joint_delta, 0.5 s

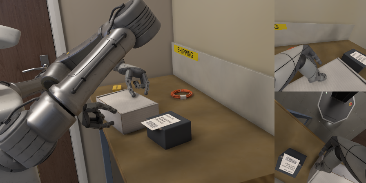R joints 123 33 -86 131 -92 86 137, 411 -40 97, 92 -23 -32, -30 11 -95, 15, tips 15 28 135, 17 72 135, 7 47 80, -11 44 71. L joints 62 55 -38 92 -85 62 -146, 628 81 102, -24 -57 -79, -93 37 1, 23, tips 14 -21 135, 16 -73 136, 7 -47 80, -11 -44 71. Torso joints 548. Base. Camera -45 -881 506, 53 78 -32, 81 -59 -9

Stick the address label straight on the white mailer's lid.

R478561411593419543548499t500501500i500500500m500500500r500500500 L501537531450583567445491t502492499i500500500m500500500r500500500 T501 B500500500
